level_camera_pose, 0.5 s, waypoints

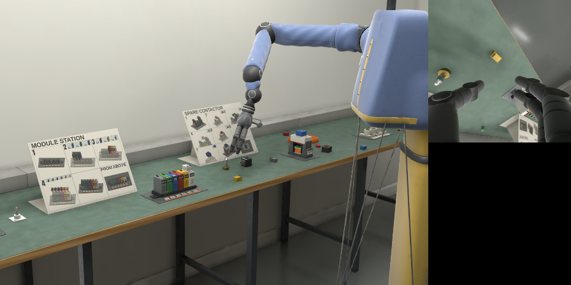R 106 700 2573, -31 92 -23, -3 -25 -97, 61, tips 0 -42 177, 15 41 178, -15 41 178. Base. Camera 853, 0 25 97, 100 -1 0
R526675893469592477497475403061t500500500i500500500m500500500 B500500500

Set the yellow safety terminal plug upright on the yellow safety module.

R530683891510591461461467414061t500499501i500501500
